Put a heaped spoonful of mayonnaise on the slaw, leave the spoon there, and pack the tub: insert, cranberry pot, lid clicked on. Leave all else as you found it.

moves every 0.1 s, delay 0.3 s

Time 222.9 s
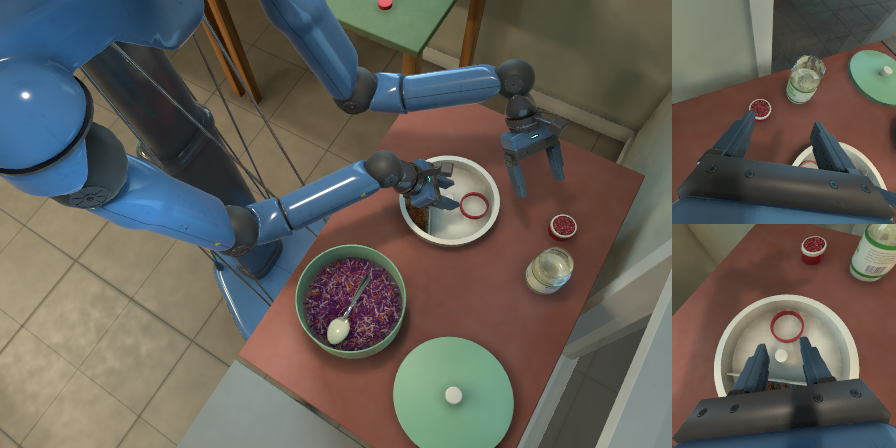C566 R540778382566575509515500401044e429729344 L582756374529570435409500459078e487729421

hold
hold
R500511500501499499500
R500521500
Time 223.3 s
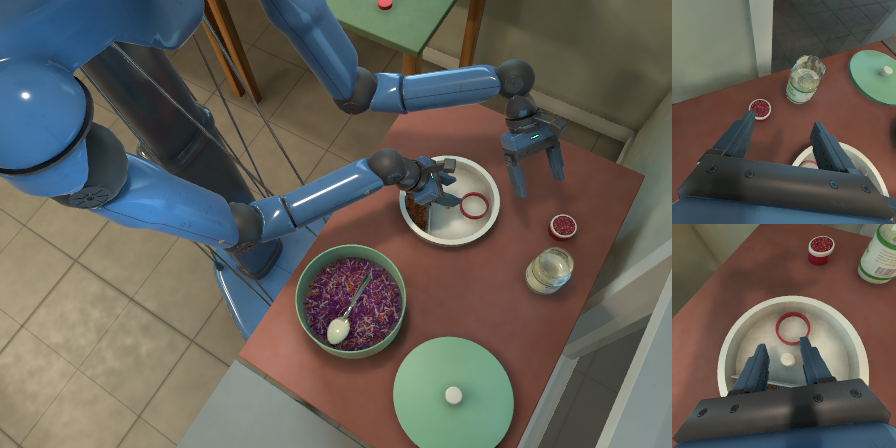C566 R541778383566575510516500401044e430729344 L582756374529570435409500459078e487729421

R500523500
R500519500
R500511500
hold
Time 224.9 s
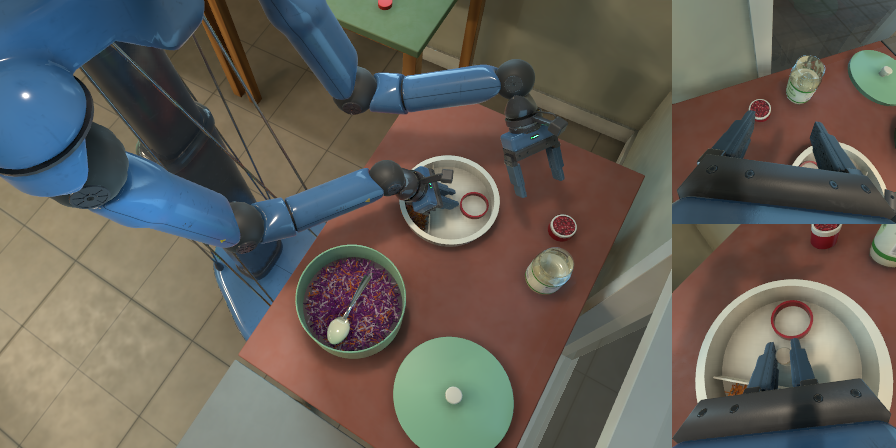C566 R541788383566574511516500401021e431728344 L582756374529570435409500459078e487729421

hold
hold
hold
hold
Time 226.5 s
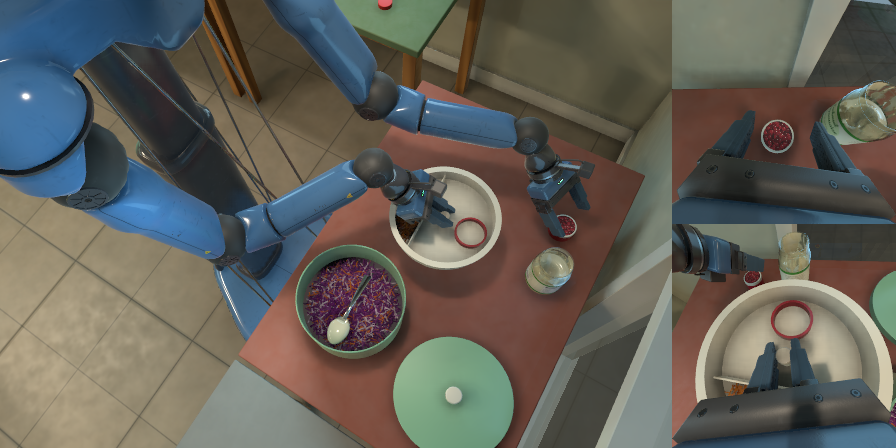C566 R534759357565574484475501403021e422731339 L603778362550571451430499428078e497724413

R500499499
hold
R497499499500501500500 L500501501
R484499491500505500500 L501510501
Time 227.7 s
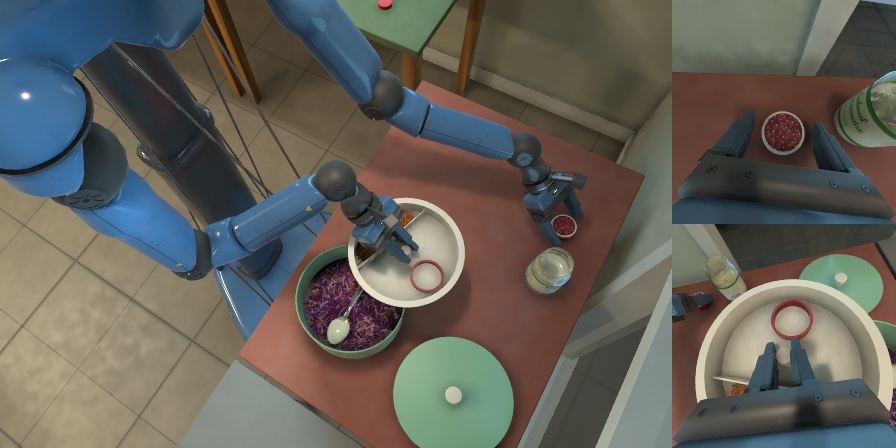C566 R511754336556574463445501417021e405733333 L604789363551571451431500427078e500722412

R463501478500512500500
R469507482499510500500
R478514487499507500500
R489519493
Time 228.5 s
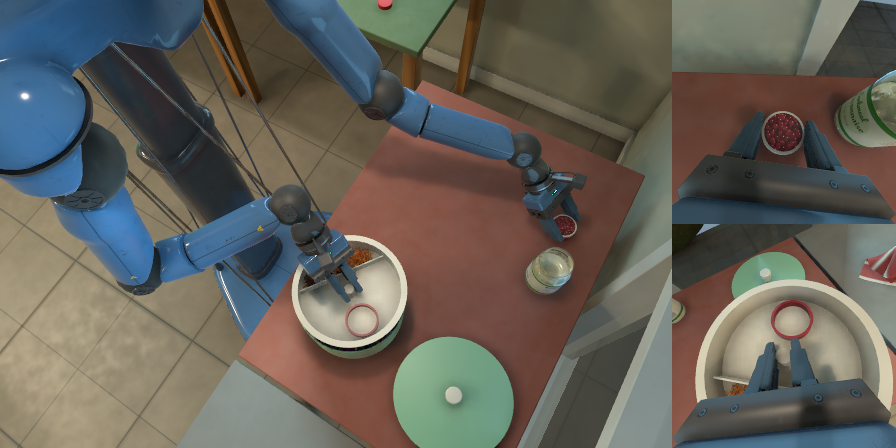C566 R483760318543574448423500436021e383731326 L604789363551571451431500427055e500722412

R499513500500500500521
R500507500
hold
hold
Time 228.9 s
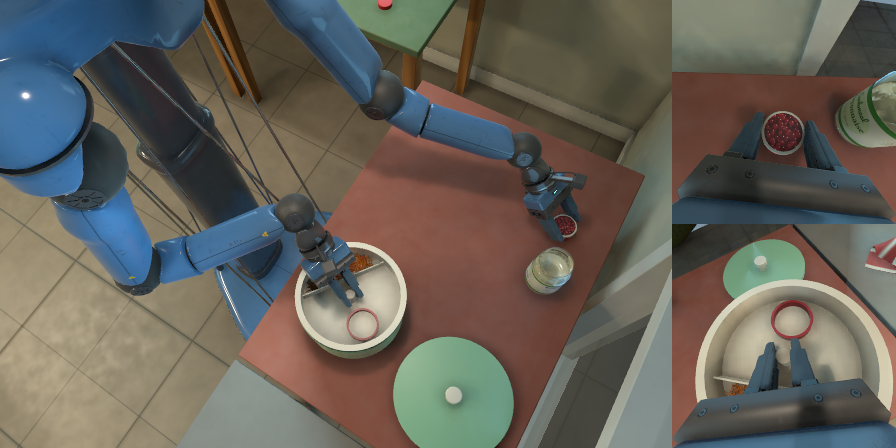C566 R483769319542574448423499437021e382731325 L604789363551571451431500427055e500722412

hold
hold
hold
hold
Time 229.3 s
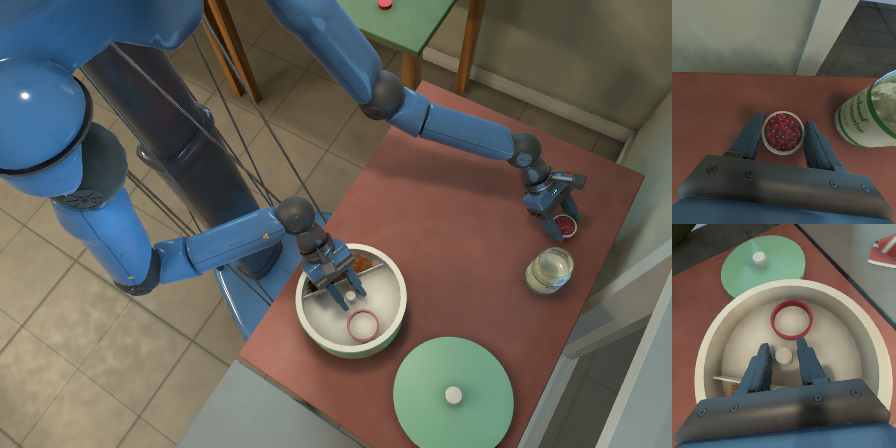C566 R483771319542574448422500437036e382731325 L604789363551571451431500427055e500722412

R498483499 L491485497500503500500
R495468494500501500500 L481472493500505500500
R484473479500504500500 L467475489500507500500
R474485464500507500500 L456482485500509500500
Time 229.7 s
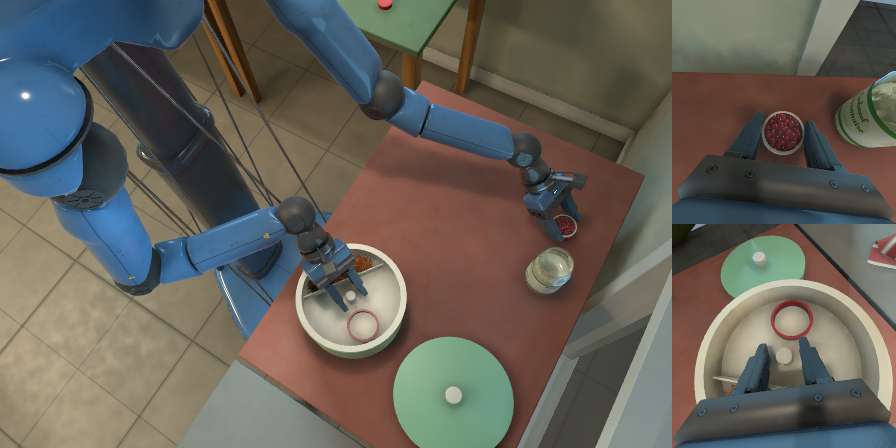C566 R483771319542574447422499437042e383731325 L604789363551571451431500427055e500722412

R469492457501508500500 L451485483500509500500
R467494455501509500500 L450486482500509500500
R468495456500509500500 L450487482499509500500
R468495456499509500500 L451488483499509500500
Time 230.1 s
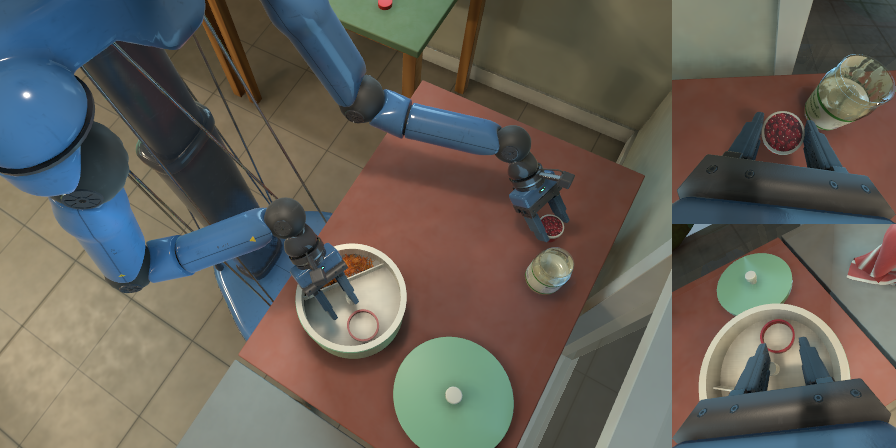C566 R478761310539574446419499441042e377729327 L591779358546571447424500435055e488728415

R468495456499509500500 L452488483500509501500
R469495457500509500500 L451487483500509501500
R472495461500508500500 L451487483499509500500
R477496468500506500500 L451487483499509500500
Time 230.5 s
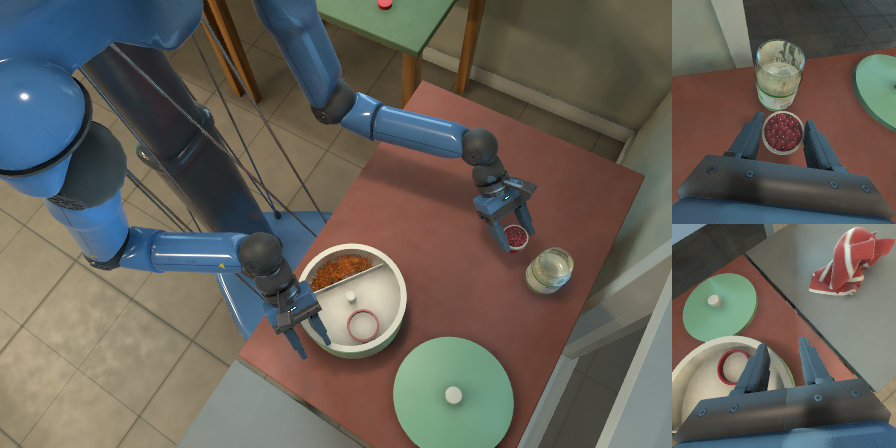C566 R464758290532575442412500452042e368726339 L569772349539571441416500445055e473732418

R487498482500504500500 L451486482500510500500
R496500494 L451487482500510501500
R500500499 L451487483500509501500
L450487483500509500500
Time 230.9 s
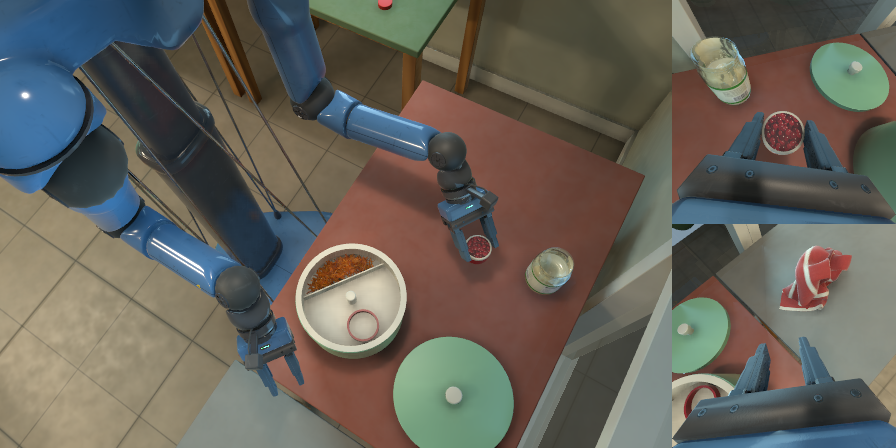C566 R453756274526575439408500462042e373725354 L550767343532571437411500455055e463733422

L450486483499509500500
L450487483499509501500
L451487484500509501500
L451487483500509500500
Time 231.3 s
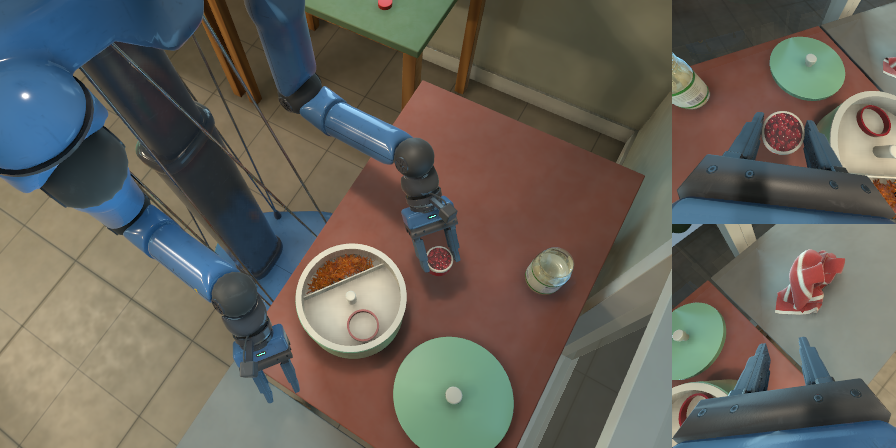C566 R451756271524575439407501464042e374726354 L526761333522571433405500470055e456733427

L451487483500510500500
L453489484500510501500
L464502488499509501500
L477515492499508500500
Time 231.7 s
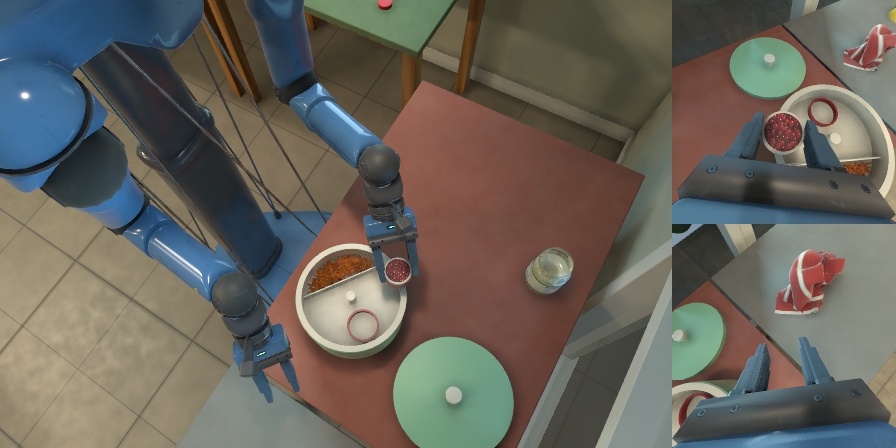C566 R451756271524575439407500464042e374726354 L504755326513571431402500482055e454733431

L489513496
hold
hold
hold
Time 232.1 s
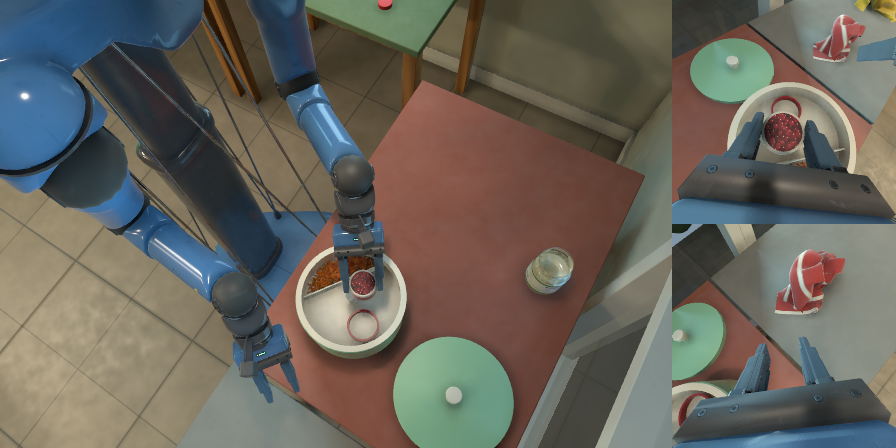C566 R451756271524575439407501464042e374726354 L488755320503571429400500496055e455733432

hold
hold
R500501500
hold
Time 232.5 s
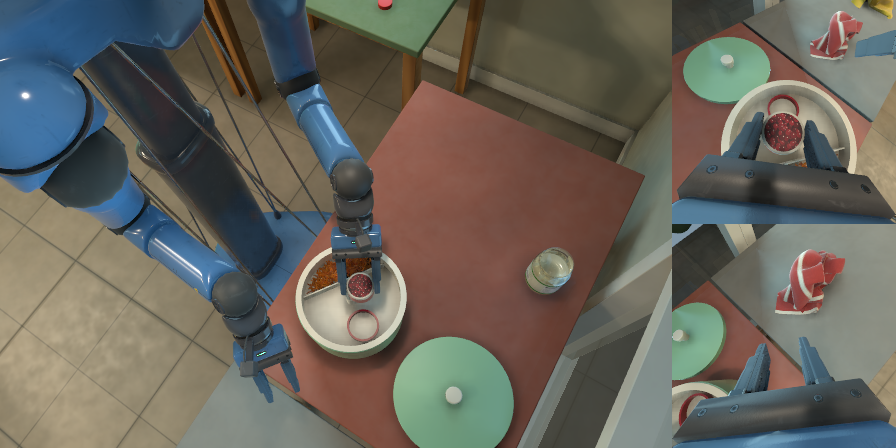C566 R451756271524575439407500464042e374726354 L488757320502570429400500497055e455733433

hold
hold
L499501485
L499503469
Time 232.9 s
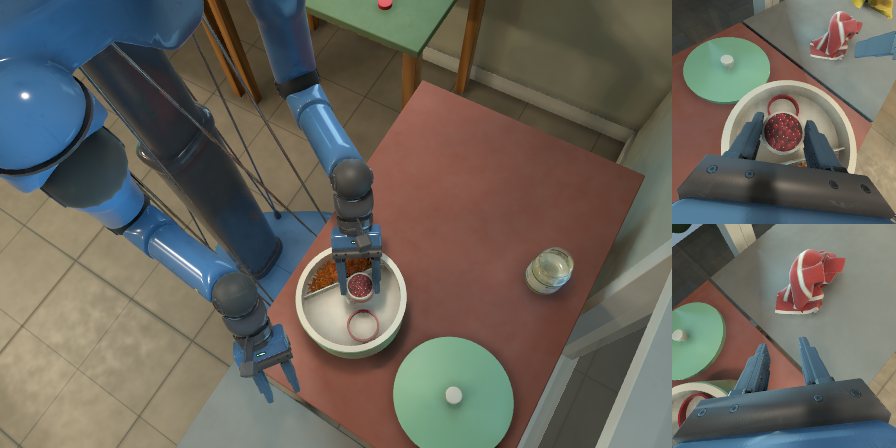C566 R451757271524575439407500464042e374726354 L488756320502570429400500497055e455733433

L500507464501501500500
L500511468
L500516480
L499520494
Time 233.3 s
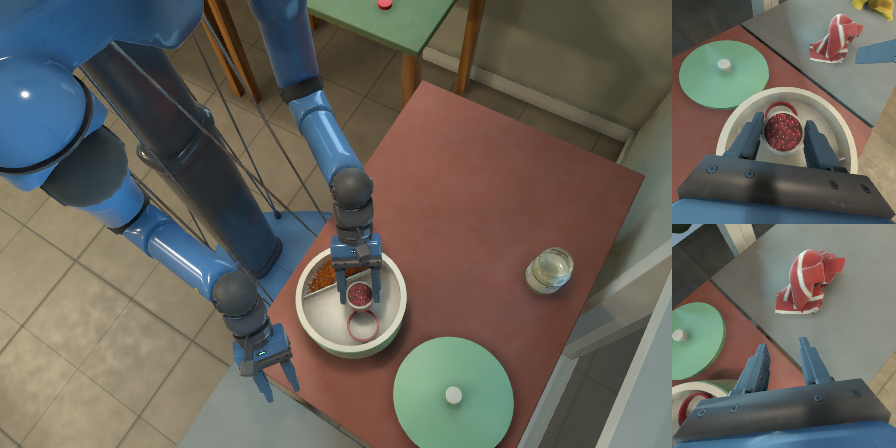C566 R451756271524575439407500464042e374726354 L488757313502570429400500497055e458733427

L499517501
L500514502
L500512501
L500511500500500500508
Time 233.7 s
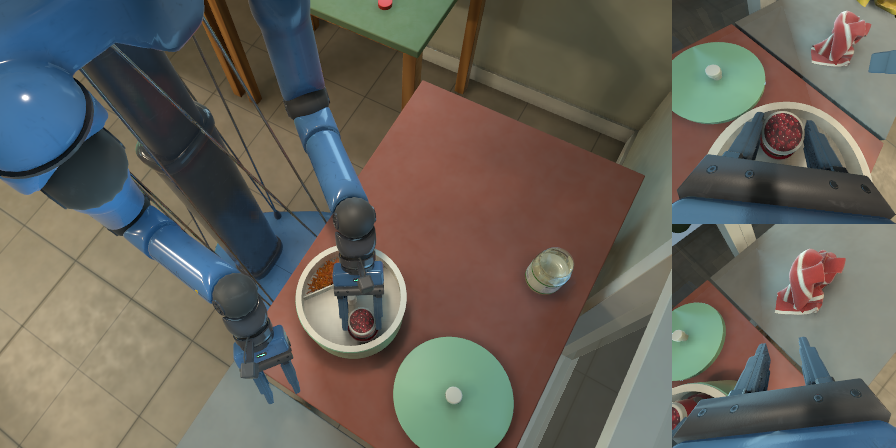C566 R451757271524575439407500464042e374726354 L488764303502571430400500498055e461733420

L500506500
L500502500
hold
hold
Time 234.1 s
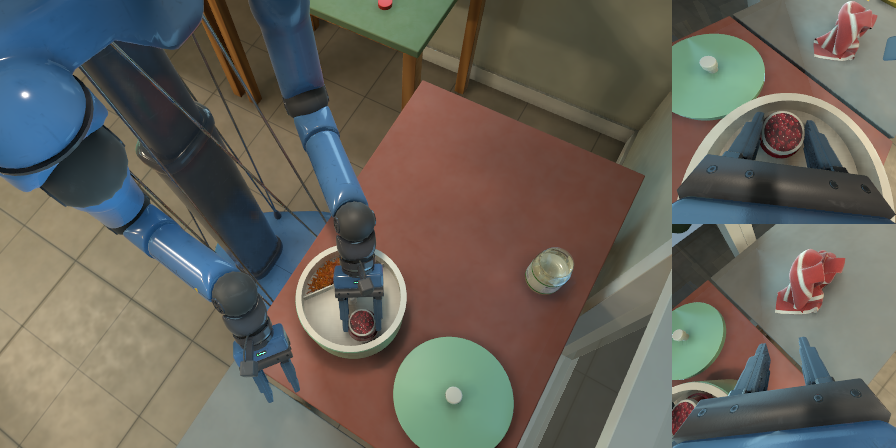C566 R451756271524575439407500464042e374726354 L488770304502571430400500498055e460733420

hold
hold
hold
L501483499
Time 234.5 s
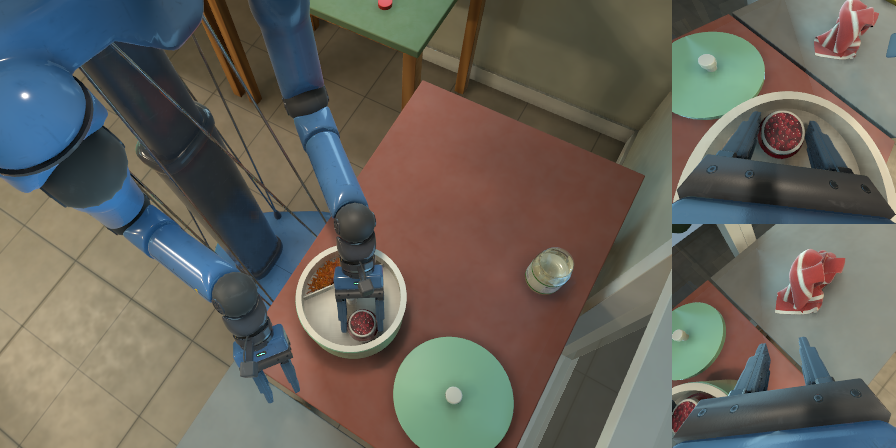C566 R451756271524575439407500464042e374726354 L488771304502571430400500498063e460733420

L505470496500499500495
L519477486
L533491474500498500500
L540500468500497500500
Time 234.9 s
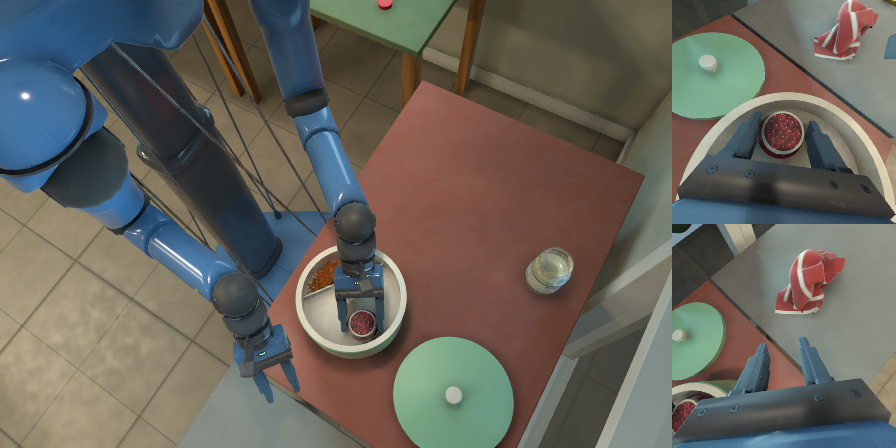C566 R451757271524575439407500464042e374726354 L488768304502571429400500498063e460733420

L541503467500497500500
L541503468500497500500
L541503469500497500500
L540503469500497500500
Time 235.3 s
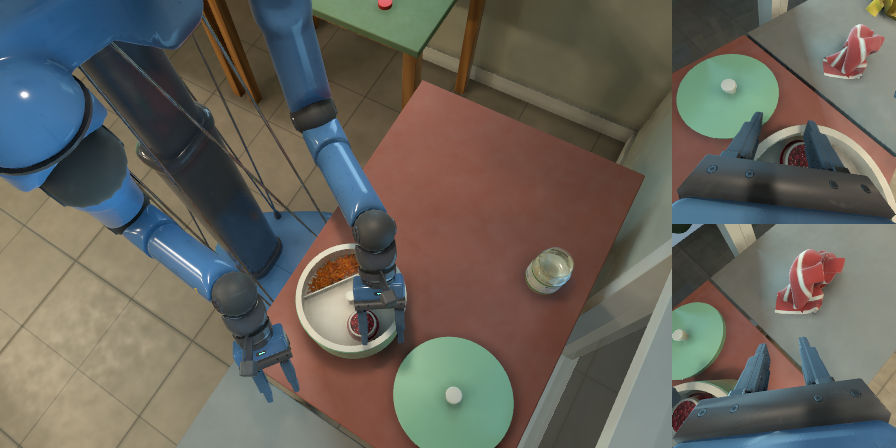C566 R451756271524575439407501464042e374726354 L500762294504571430400500495058e466732408

L539505469500497500500
L537515472500496499500
L531525476500496499500
L519531486500497500500
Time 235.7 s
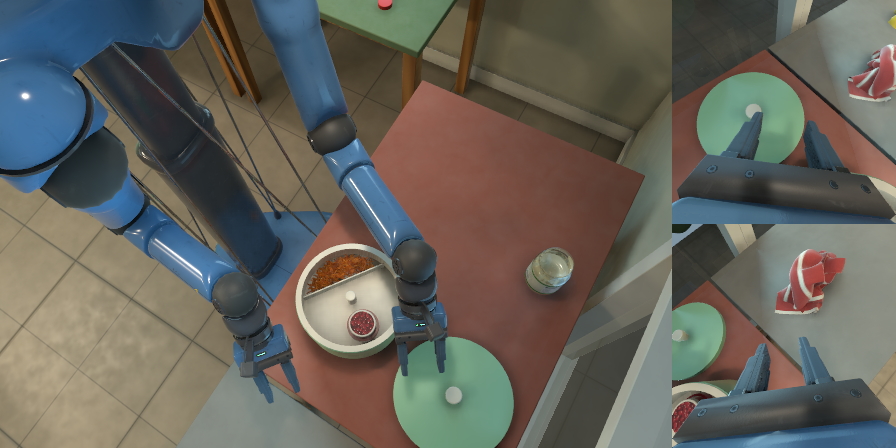C566 R451756271524575439407500464042e374726354 L519764280506571430400499491058e477725392

L508531495500498500500
L502520500
hold
L499500500
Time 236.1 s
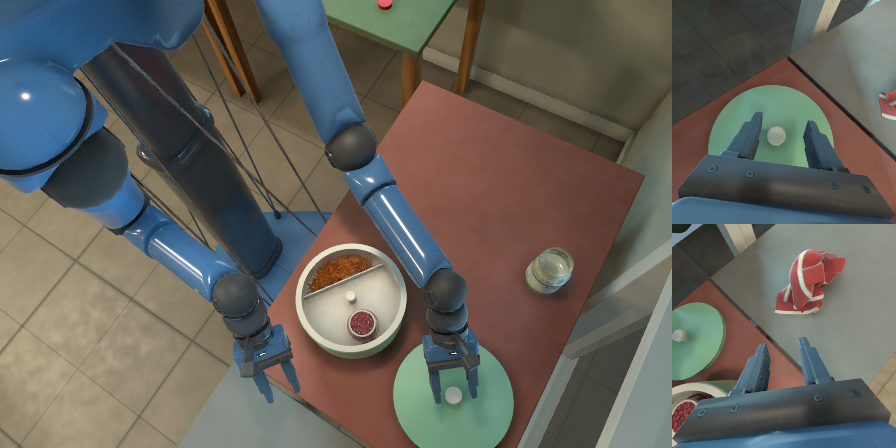C566 R451757271524575439407500464042e374726354 L533773270510571430401499486058e486716379

hold
hold
L500500500
hold
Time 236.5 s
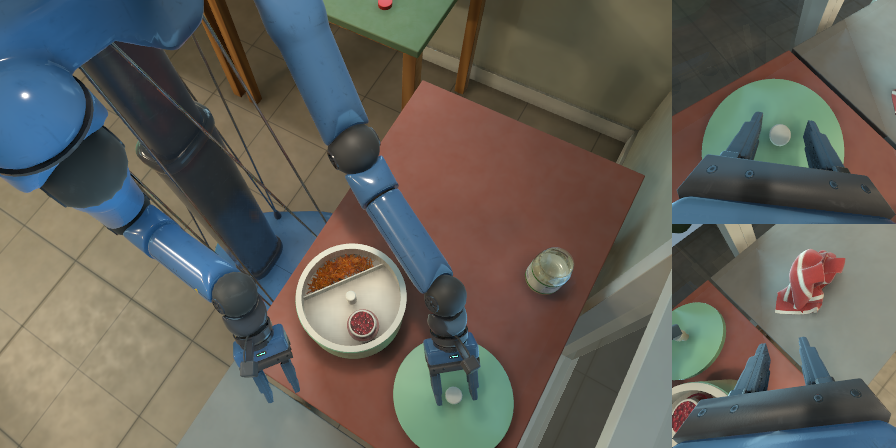C566 R451756271524575439407500464042e374726354 L533778270510571430401500485058e487715377

L500505500500499500500
L501515499
L501521499
L501521500
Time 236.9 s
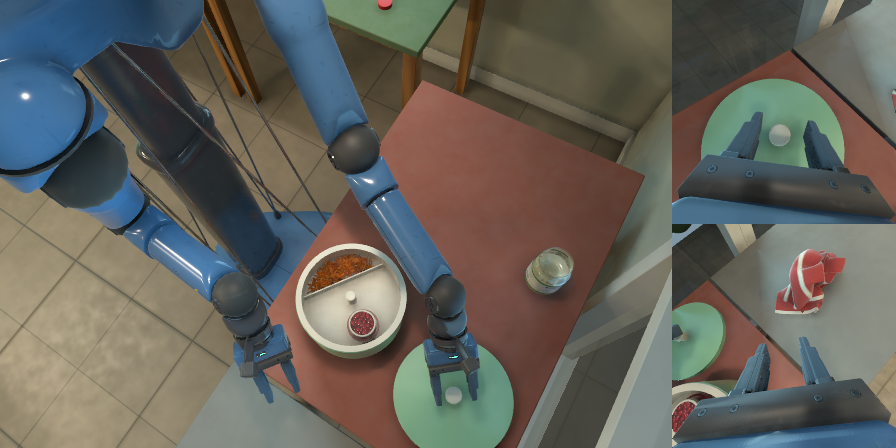C566 R451757271524575439407500464042e374726354 L533778270511571430401500485058e487715377

L501516500
hold
hold
hold
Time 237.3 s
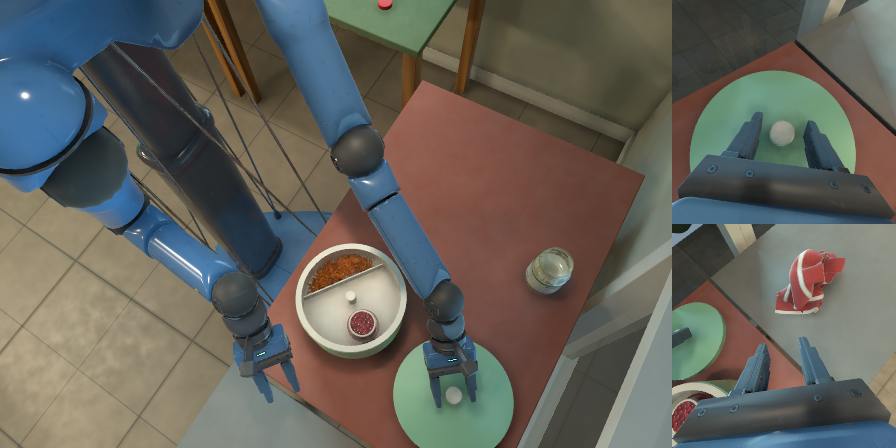C566 R451756271524575439407500464042e374726354 L533786270511571430401500484058e490711373

L499500500500500500460
L500500500500500500460
L500500500500500500460
L500500500500500500460
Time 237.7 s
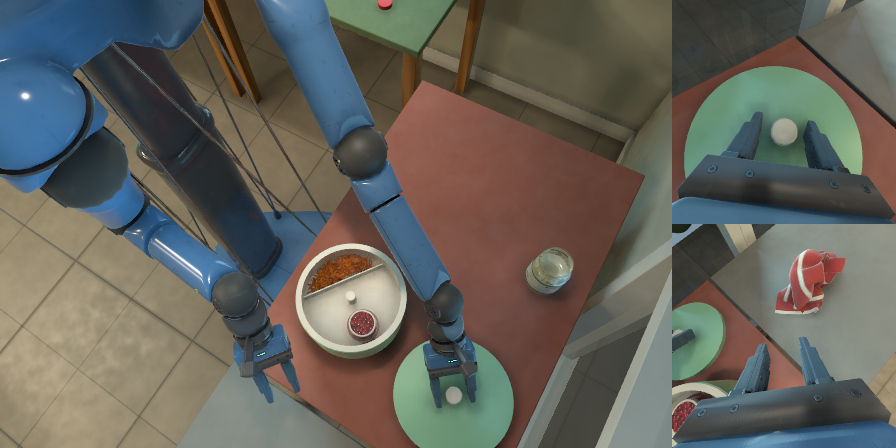C566 R451756271524575439407500464042e374726354 L534788270511571430401500484058e491709372

L500500500500500500463
hold
hold
hold
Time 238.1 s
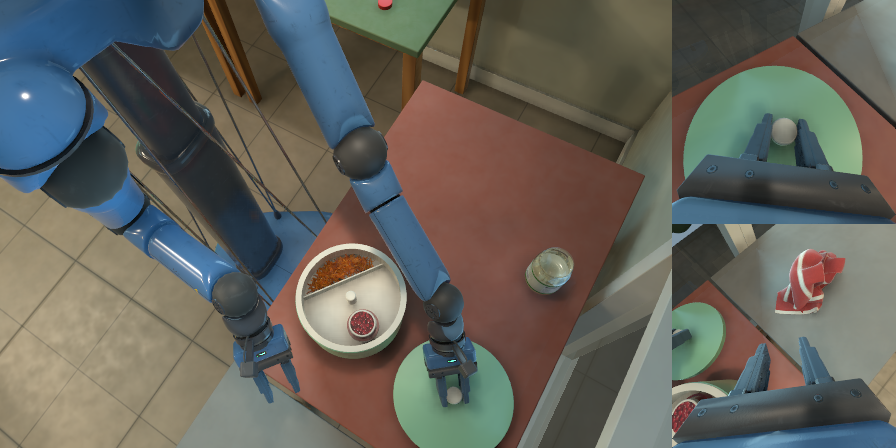C566 R451757271524575439407500464042e374726354 L534788270511571430401500484033e491709372

hold
hold
L499484500500501500500
L499468500500503500500
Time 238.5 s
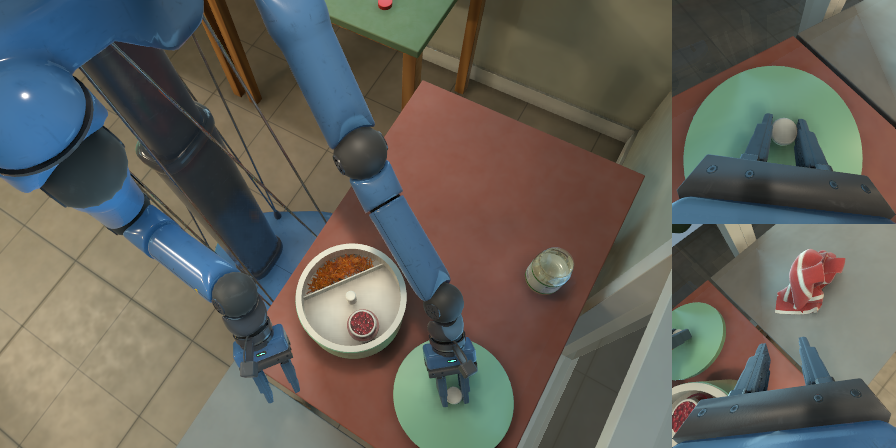C566 R451756271524575439407500464042e374726354 L534788270511571430401500484032e491709371

L500458501499504500500
L499455503499505500500
L500459514500508500500
L501466526500510500500
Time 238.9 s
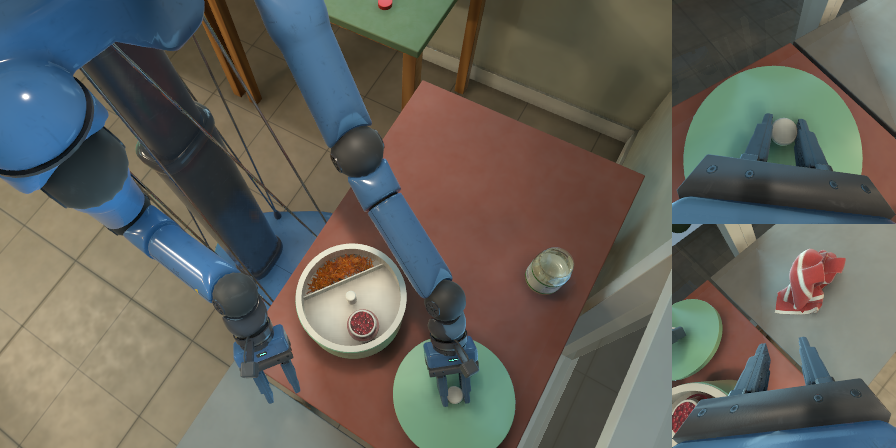C566 R451757271524575439407500464042e374726354 L533781270510571430401500486032e489713375

L499472535499510500500
L496475538499510500500
L495480534500508500500
L495486526500506500500
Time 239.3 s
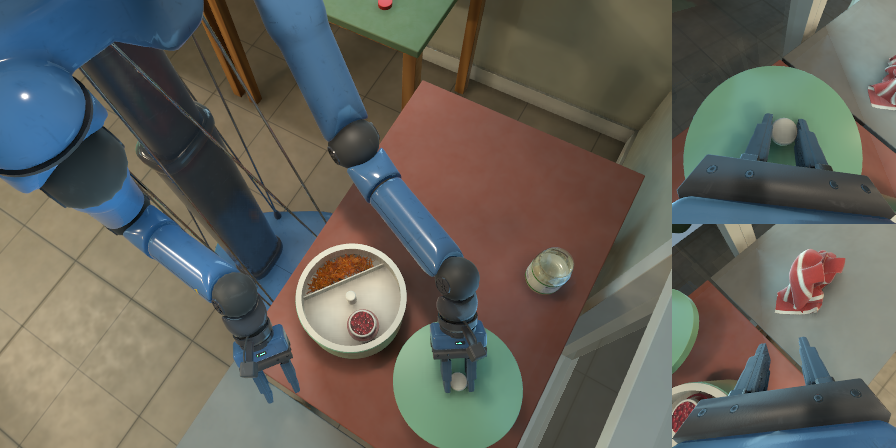C566 R451757271524575439407501464042e374726354 L533764276502571430400500497032e487719383

L497493514
hold
L500500500
hold
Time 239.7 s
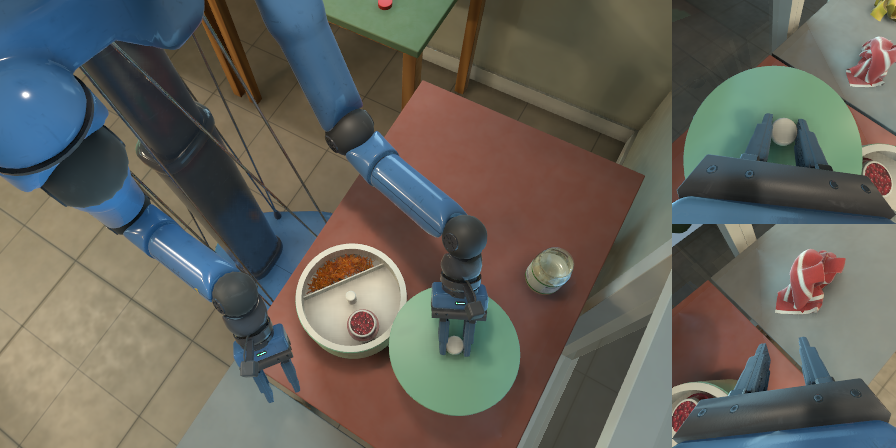C566 R451756271524575439407500464042e374726354 L531755291494571430400500509032e484724393

L497500502
L484499509
L470499517
L460499523
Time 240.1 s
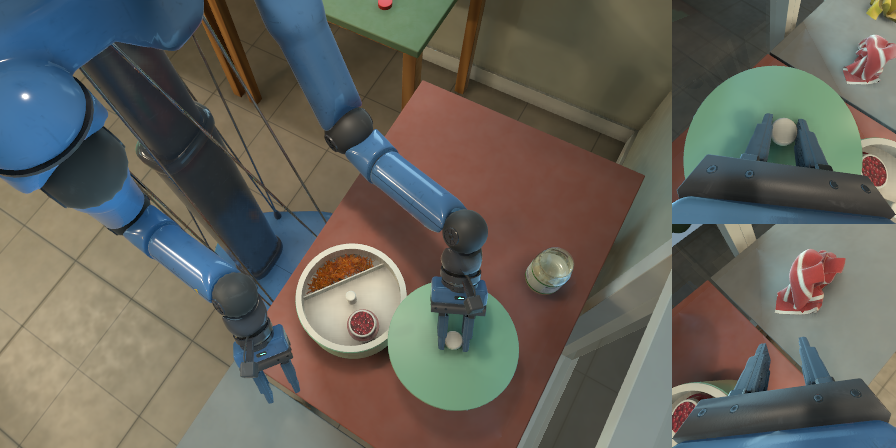C566 R451757271524575439407500464042e374726354 L531755292493571430400500510032e484724394

L456499525500501501500
L457499525
L458500524
L460500523
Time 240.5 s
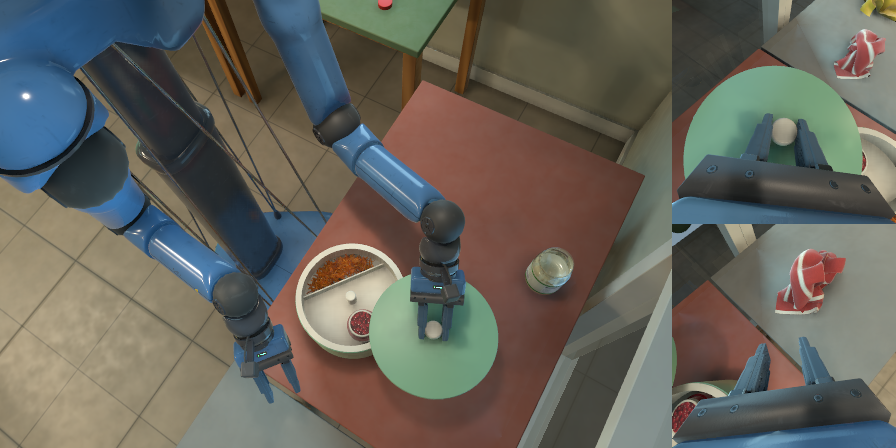C566 R451757271524575439407500464042e374726354 L519755298494571430400500509032e476729402

L461500522
L462500521
L464500520
L470505517
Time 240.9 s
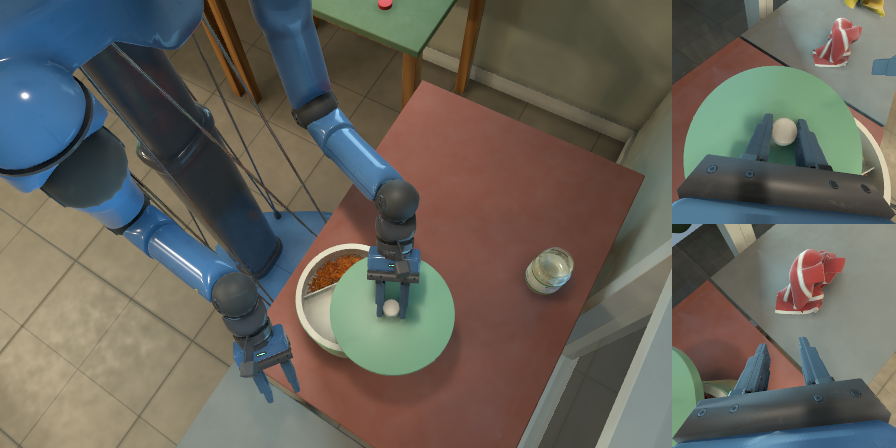C566 R451757271524575439407500464042e374726354 L500754308493571430400500510032e464733416

L478511513
L489514507
L497515502
L500515500
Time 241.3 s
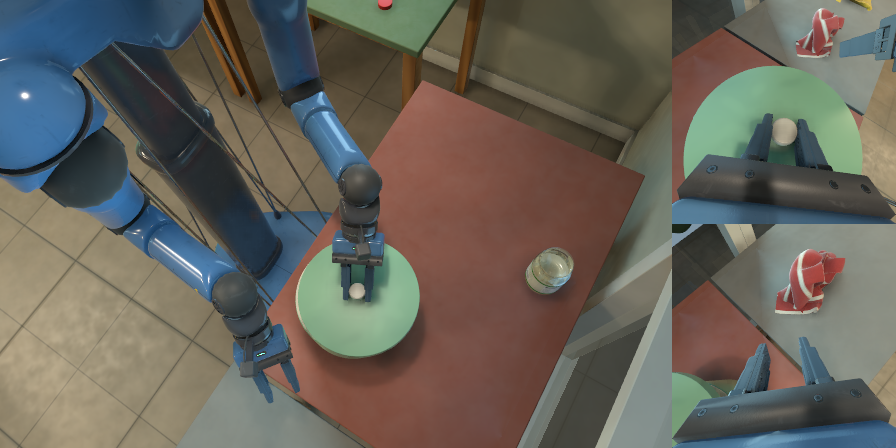C566 R451756271524575439407501464042e374726354 L485755317493571430400500510032e457733428

L500513500
L500507500
hold
hold
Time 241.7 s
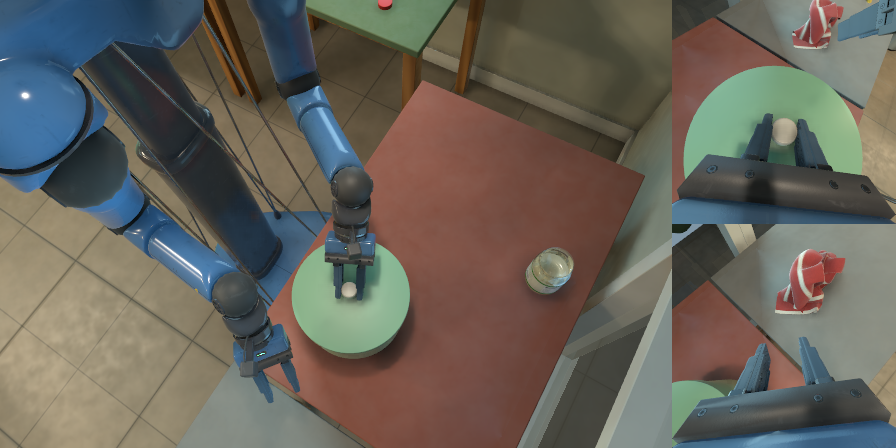C566 R451756271524575439407500464042e374726354 L482761318492571430401499510032e455733432

hold
L500505500
L500509500
L500513501
